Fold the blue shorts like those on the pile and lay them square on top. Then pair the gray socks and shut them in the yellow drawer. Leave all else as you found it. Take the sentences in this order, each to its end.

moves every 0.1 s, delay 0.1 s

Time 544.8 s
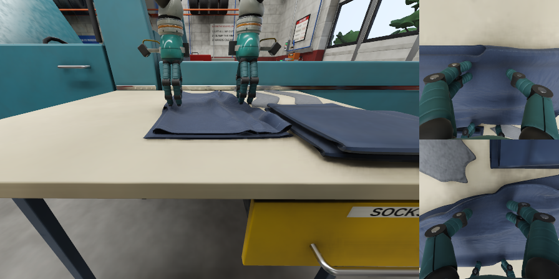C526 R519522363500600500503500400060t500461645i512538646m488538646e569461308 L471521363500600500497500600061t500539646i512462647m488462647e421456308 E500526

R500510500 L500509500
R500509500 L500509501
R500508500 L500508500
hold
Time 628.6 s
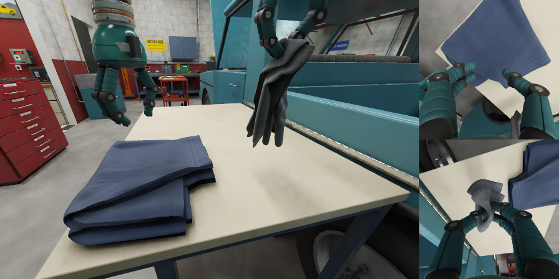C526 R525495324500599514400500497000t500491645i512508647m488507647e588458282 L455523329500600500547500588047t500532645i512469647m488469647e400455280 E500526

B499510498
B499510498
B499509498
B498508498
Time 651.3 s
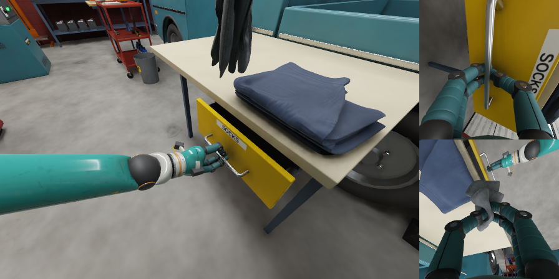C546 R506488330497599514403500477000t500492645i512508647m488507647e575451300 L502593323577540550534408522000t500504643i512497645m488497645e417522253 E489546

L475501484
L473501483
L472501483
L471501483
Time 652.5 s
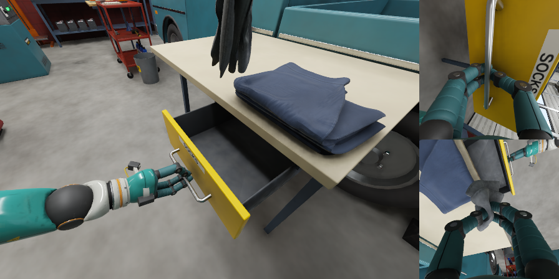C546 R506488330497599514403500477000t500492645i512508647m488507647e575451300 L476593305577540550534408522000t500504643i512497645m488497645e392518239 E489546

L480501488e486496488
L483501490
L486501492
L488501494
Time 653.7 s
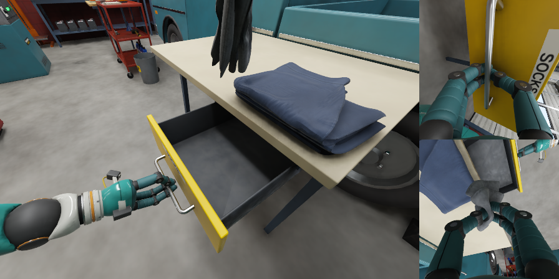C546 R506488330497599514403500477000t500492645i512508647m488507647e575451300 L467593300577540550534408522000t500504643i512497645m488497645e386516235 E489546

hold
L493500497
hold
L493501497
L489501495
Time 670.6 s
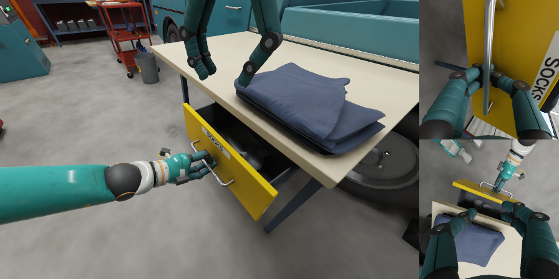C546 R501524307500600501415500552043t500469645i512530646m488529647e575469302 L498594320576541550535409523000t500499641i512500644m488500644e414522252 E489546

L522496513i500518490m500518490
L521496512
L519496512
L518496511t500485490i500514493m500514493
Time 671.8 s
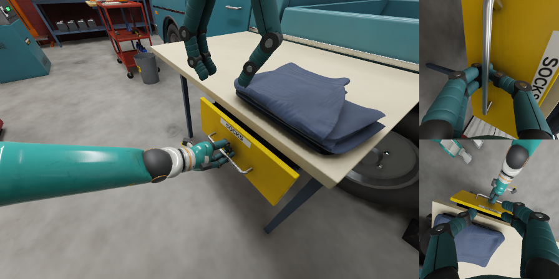C546 R501524307500600501415500552043t500469645i512530646m488529647e575469302 L509593328576541550534409522000t500503642i512498644m488499644e427521257 E489546

Lt500479486
Li500518490m500518490
hold
L508497504
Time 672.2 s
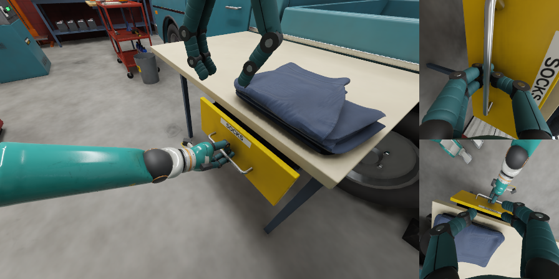C546 R501524307500600501415500552043t500469645i512530646m488529647e575469302 L509594328576541550535409523000t500499641i512500644m488500643e427521257 E489546

L511496506t500481487i500518490m500518490
L512496507m500518490
L513496507t500486491i500514493m500514493
L512496507t500491495i500509496m500509496
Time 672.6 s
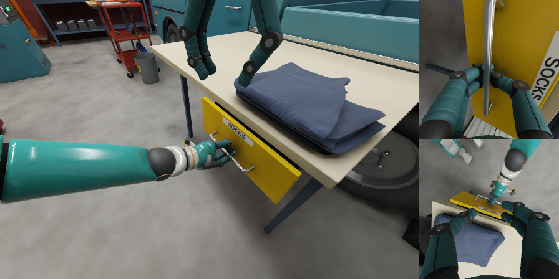C546 R501524307500600501415500552043t500469645i512530646m488529647e575468302 L511594329576541550535409523000t500499641i512500643m488500643e430520258 E489546

L512496506t500497498i500504499m500504499
L511497506t500503501i500499501m500500501
L511498506t500506502i500497502m500497502
L511498505i500496502m500497502
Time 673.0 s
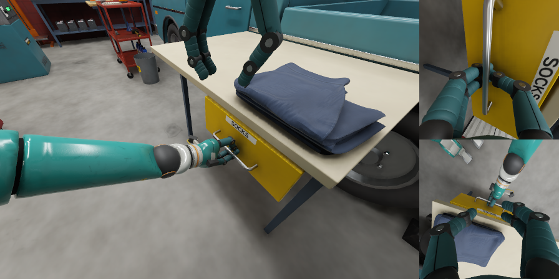C546 R501524307500600501415500552043t500469645i512530646m488529647e575468302 L514594331576541550534409523000t500502642i512499644m488499644e433520259 E489546

L510498505t500499499i500501500m500501500
L508498504t500488493i500510495m500510495
L508498504t500479486i500518490m500518490
Lt500479486m500519489
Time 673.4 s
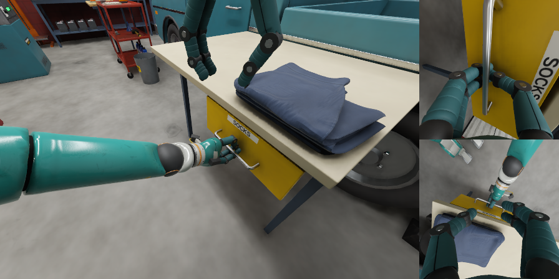C546 R501524307500600501415500552043t500469645i512530646m488529647e575469302 L515594332576541550535409523000t500501641i512499644m488499644e436520260 E489546

Li500518490m500518490
Lt500481488
hold
L507496503m500518491
L503497500t500492494i500508495m500508495
L498497497t500512502i500489501m500489501
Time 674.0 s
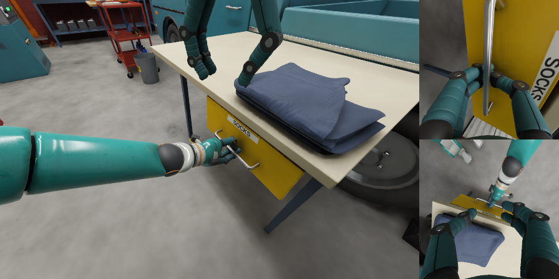C546 R501524307500600501415500552043t500469645i512530646m488529647e575468302 L515594332576541550535409523000t500498641i512500643m488500643e436520260 E489546

L495498495t500523505i500477503m500477503
L492500495t500525505i500476503m500476503
L494500497t500521504
L496500498t500512501
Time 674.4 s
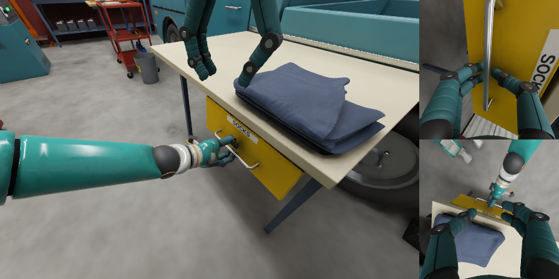C546 R501525307500600501415500552043t500469645i512530646m488529647e575469302 L513593330576541550534409522017t500516644i512482646m488483646e432520259 E489546

hold
L499500499
L498500499m500499500
L498500499
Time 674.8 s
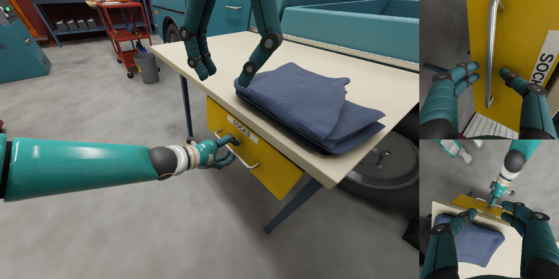C546 R501524307500600501415500552043t500469645i512530646m488529647e575469302 L512593329576541550534409522036t500527645i512474646m488475647e430520258 E489546

L498499499t500499500
L498500499
L498500499
L498500498
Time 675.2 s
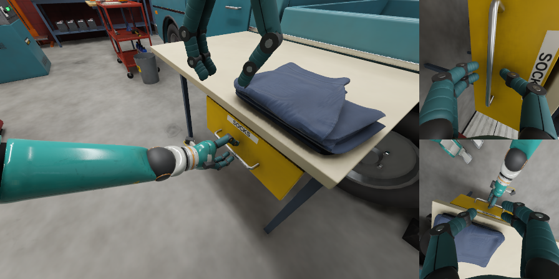C546 R501524307500600501415500552043t500469645i512530646m488529647e575469302 L511593329576541550534409522036t500527645i512474646m488474647e429520258 E489546

hold
L499500499
hold
L499500500
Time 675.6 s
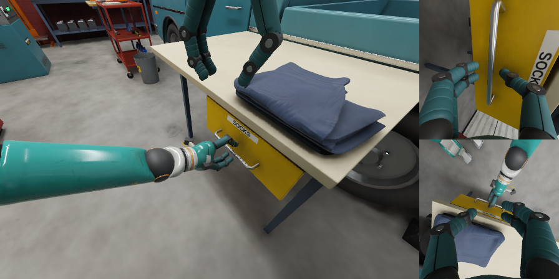C546 R501524307500600501415500552043t500469645i512530646m488529647e575469302 L510593328576540550534409522036t500527645i512474646m488474647e428521258 E489546

hold
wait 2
R499497500499499500500t500492500i500508500m500509500 L493497495t500509500i500491500m500492500
R499494499499497500500t500483500i500517500m500517500 L486493491t500517500i500483500m500483500
R499493499500496500500t500476500i500524500m500524500 L483491490t500524500i500476500m500476500
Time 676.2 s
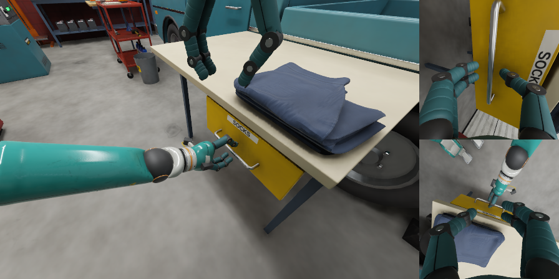C546 R501524307500600500414500552051t500465645i512533646m488533647e575468302 L508592327576541550534409522044t500531645i512470647m488471647e422521256 E489546

R499493499500496500500t500479500i500522500m500522499 L484491489t500525500i500475500m500474500
R499493499500496500500m500514499 L485492489
R499493500500496500500 L485491490
R499493500500496500500 L484490491498500501500
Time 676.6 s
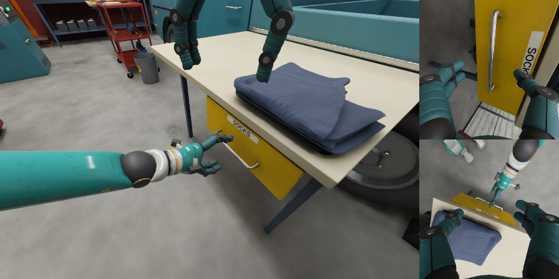C546 R500521307500600500411500546097t500442646i512557647m488556647e574466302 L501588322576541550534409522097t500557646i512444647m488444647e411520252 E489546

R499493499500496500500t500499500 L483490492497499503500
R499493499500497500500 L484490492496499504500
R499494499500497500500 L484490491496500504500
R499494499500496500500 L484489492496500504500
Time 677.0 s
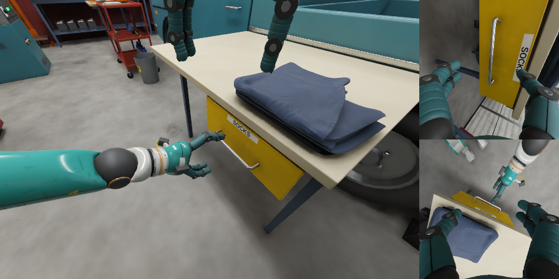C546 R500518306500600500409500541099t500441646i512558647m488558646e574465302 L494584318574547549538412527100t500559646i512443647m488442647e401517249 E489546

R499493499500496500500 L483489492496499503500
R499493500500496500500 L483489492496499503500
R499493500500496500500 L483489492496500504500e483484499
R499493499500496500500 L483488494497500504500e484481501
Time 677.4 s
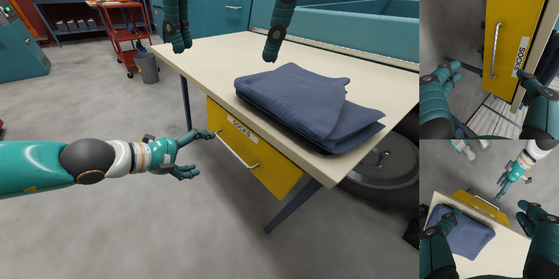C546 R500515306500600500407500536099t500441646i512558647m488558646e573463302 L486579314570554547543416533100t500559646i512443647m488442647e393512247 E489546

R499494499500496500500 L483488494496499504500
R499494499500497500500 L483488493496499504500
R499493499500497500500 L483488493496500504500
R499493499500496500500 L483488494496500504500
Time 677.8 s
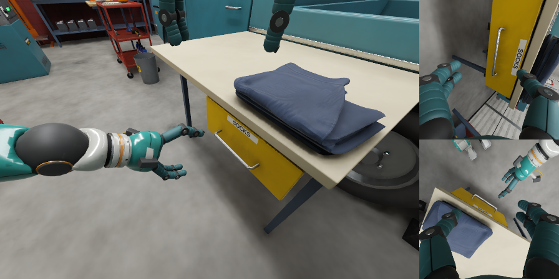C546 R499512306500600500405500530099t500441646i512558647m488558646e573462302 L479574311566560544547420538100t500559646i512443647m488442647e386504246 E489546

R499494500500496500500 L482487495496499503500
R499494500500496500500 L482487495496499503500
R499493499500496500500 L482487495496500504500
R499493499500496500500 L482487495496500504500
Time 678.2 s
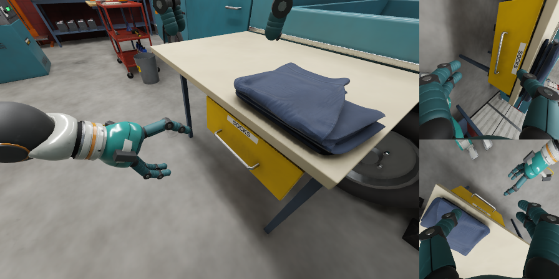C546 R499509305500600500403500524099t500441646i512558647m488558646e572461302 L471569309562566541551425543100t500559646i512443647m488442647e380494246 E489546

R500494499500497500500 L484487496497500504500
R500496500500498500500 L490492497498500502500
hold
L500500500
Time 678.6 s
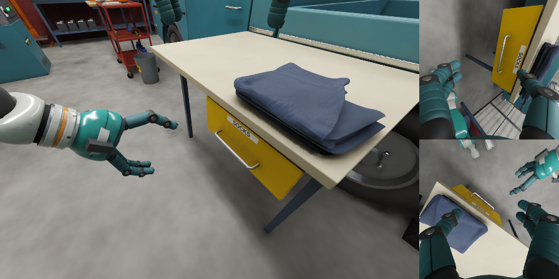C546 R498507305500600500402500520099t500441646i512558647m488558646e572460302 L465565307559570539554429546100t500559646i512443647m488442647e378488246 E489546

hold
hold
hold
hold
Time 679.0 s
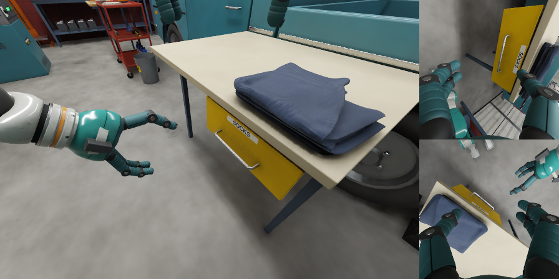C546 R498507305500600500402500520099t500441646i512558647m488558646e572460302 L465564307559570539554429546100t500559646i512443647m488442647e378488246 E489546

hold
hold
hold
hold
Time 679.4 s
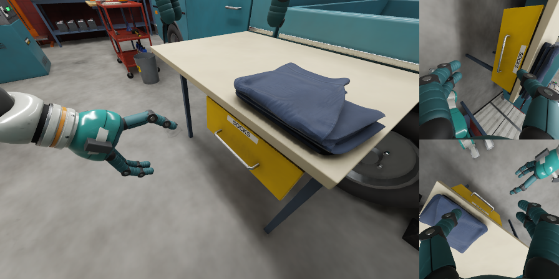C546 R498507305500600500402500520099t500441646i512558647m488558646e572460302 L465565307559570539554429546100t500559646i512443647m488442647e378488246 E489546

done
